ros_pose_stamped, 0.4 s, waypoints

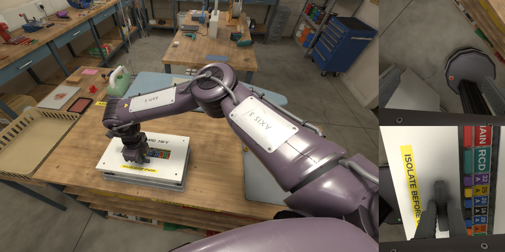R 522 41 989, 0 0 -100, 87 -49 0, 13. L 367 432 1220, 0 0 -100, 22 -98 0, 110. Base. Head -21 49. Camera 130 -24 1597, 61 -23 -75, -35 -94 0
right_pose: {position: {x: 0.5218, y: 0.0409, z: 0.9888}, orientation: {x: -0.864, y: -0.503, z: 0.002, w: 0.000}}
right_gripper: {position: 0.0135}
left_pose: {position: {x: 0.3668, y: 0.4319, z: 1.2196}, orientation: {x: 0.994, y: 0.110, z: -0.001, w: 0.001}}
left_gripper: {position: 0.1100}
base: {forward: 0.0000, left: 0.0000, turn_left: 0.000}
head: {pan: -0.359, tilt: 0.850}

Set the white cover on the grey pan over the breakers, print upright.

right_pose: {position: {x: 0.5229, y: 0.0383, z: 0.9788}, orientation: {x: -0.865, y: -0.501, z: 0.002, w: -0.002}}
right_gripper: {position: 0.0001}
left_pose: {position: {x: 0.3675, y: 0.4315, z: 1.2199}, orientation: {x: 0.994, y: 0.110, z: -0.001, w: 0.001}}
base: {forward: -0.0001, left: 0.0003, turn_left: 0.001}
